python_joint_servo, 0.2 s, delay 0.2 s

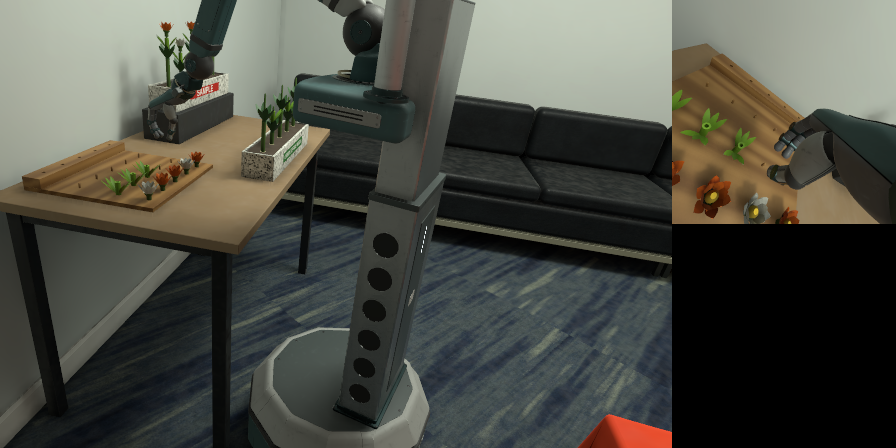R joints -4 51 108 -16 -1, 622 53 893, 0 -1 -100, 100 8 0, 21, tips 15 29 124, 24 65 125, 6 65 125. Torso joints 752. Base. Camera -341 1052 1281, 34 -84 -43, -90 -42 11
arm.servo_j([-0.068, 0.895, 1.879, -0.279, -0.010])
arm.gripper.move(0.021)
arm.move_thumb(0.015, 0.029, 0.124)
arm.move_index(0.024, 0.065, 0.125)
arm.move_middle(0.006, 0.065, 0.125)
torso.move(0.752)
base.move(0.000, 0.000, 0.000)

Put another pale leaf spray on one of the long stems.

arm.servo_j([-0.233, 1.015, 1.768, -0.290, -0.002])
arm.move_index(0.024, 0.066, 0.125)
